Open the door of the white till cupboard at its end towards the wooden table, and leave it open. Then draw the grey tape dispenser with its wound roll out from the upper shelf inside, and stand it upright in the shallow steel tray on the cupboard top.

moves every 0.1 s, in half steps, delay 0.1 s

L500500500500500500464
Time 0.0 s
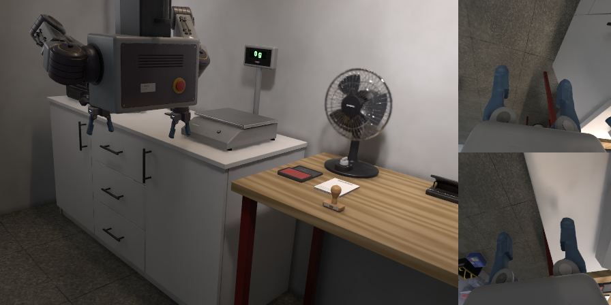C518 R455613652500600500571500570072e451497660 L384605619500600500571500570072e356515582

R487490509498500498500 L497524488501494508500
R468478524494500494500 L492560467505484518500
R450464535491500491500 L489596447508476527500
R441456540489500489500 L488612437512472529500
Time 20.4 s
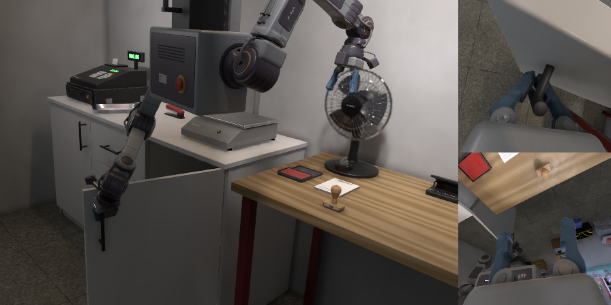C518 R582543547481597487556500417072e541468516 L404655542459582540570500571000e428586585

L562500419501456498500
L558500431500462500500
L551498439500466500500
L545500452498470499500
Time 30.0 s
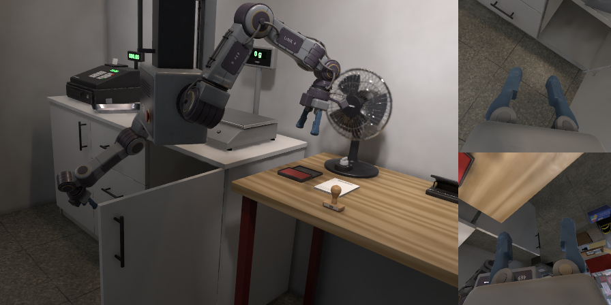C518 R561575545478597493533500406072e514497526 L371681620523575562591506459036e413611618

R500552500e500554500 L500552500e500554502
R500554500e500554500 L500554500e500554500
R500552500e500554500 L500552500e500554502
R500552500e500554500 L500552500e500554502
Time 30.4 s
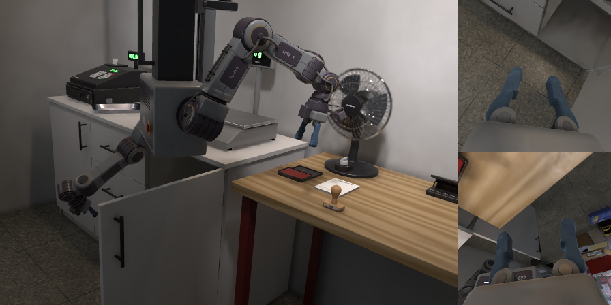C518 R561584545478597493533500406072e513506526 L371690620523575562591506459036e413620618

R500552500e500554500 L498552500e500554502
R500548500e498554500 L500550500e502554504
R500540500e494552500 L500542500e503556510
R500528500e496538500 L500528500e503542510
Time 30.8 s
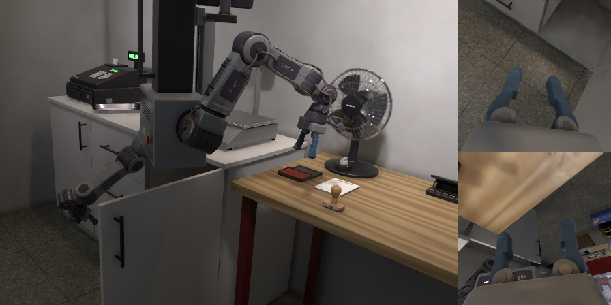C518 R561592545478597493533500406072e513515526 L371698620523575562591506459036e413629618

R500516500
hold
hold
hold
L500502500
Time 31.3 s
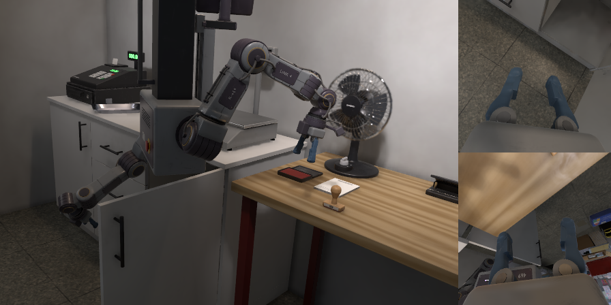C518 R561595545478597493533500406072e513520526 L371701620523575562591506459036e413634619

hold
L500502500500500500536
L509512519496508504500
L523532545488520507500
L536544576483532511500
L545548593481538515500
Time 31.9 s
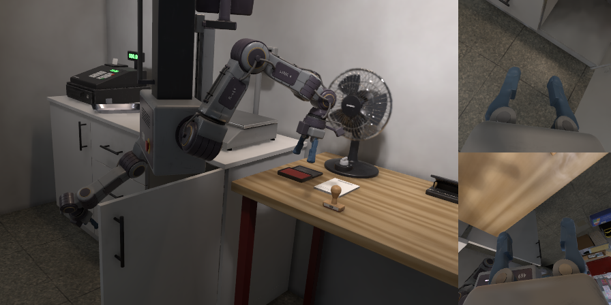C518 R560595545478597492533500406072e513520526 L373704624525578558588506453049e417636623

L548540597483540517500
L550532597485542519500
L553522593487542519500
L553512589487542519500
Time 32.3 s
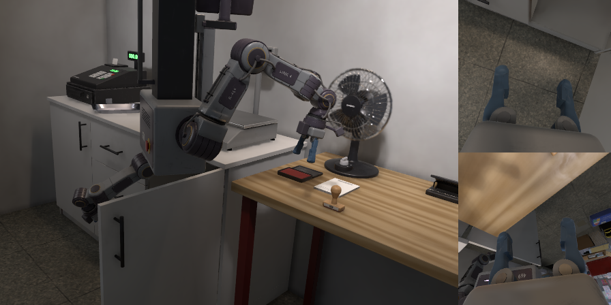C518 R561595545478597493533500406072e513520526 L380710638529585544576508436072e424639630

L553504579485540519500
L552496571483540519500
L551490561481538519500
L549482555481538519500
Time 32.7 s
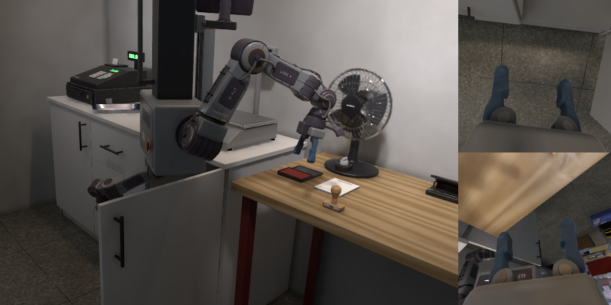C518 R561595545479597493533500406072e513520526 L388711652528592529558508419072e437641635

L553478553481538519500
L559474558483538519500
L569472562485540517500
L580470569489542515500
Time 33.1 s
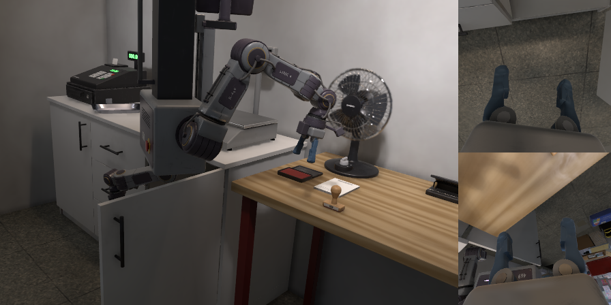C518 R560595545478597492533500406072e513520526 L397707661522597512537503407072e447643632

L592472569493544512500
L602474566497546510500
L611478561498546506500
L619480553500548502500
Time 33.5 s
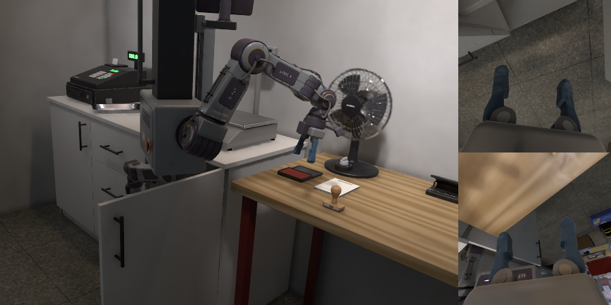C518 R561595545478597492533500406072e513520526 L411702673515599503513501401072e453643627

L624482543500548500500
L628484531500548498500
L627486519498546496500
L622490509496542496500
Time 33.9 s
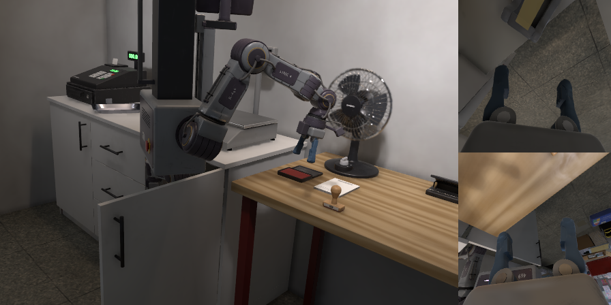C518 R561595545478597492533500406072e513520526 L432699682513599499485501401072e456643623

L606490500496538494500
L589494493496532496500
L561498491498524496500
L533500492
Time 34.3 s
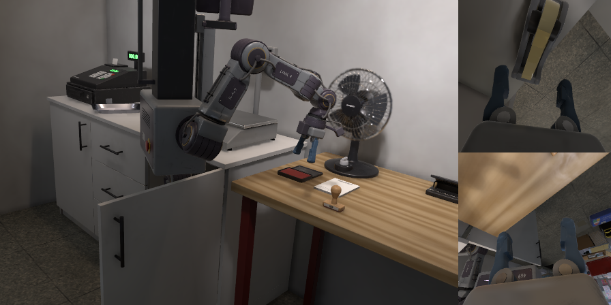C518 R561595545478597492533500406072e513520526 L453696683515599494461500408072e459643621

hold
hold
hold
hold
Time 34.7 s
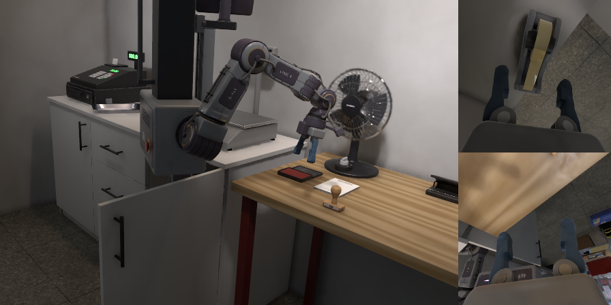C518 R561595545478597493533500406072e513520526 L455696683515599493457500410072e459642620

hold
L500506500
L510536499
L522568495
L525582491
